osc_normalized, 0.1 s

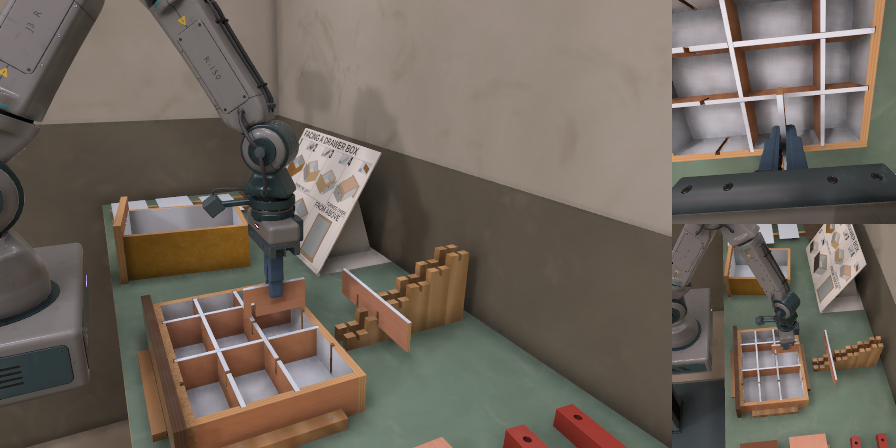R 443 -88 951, 0 0 -100, 0 100 0, 5. Base. Camera 221 -760 1297, 42 85 -32, 90 -44 1

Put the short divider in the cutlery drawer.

[-0.002, 0.000, -0.006, 0.000, 0.001, 0.003, 1.00, 0.000, 0.000, 0.000]
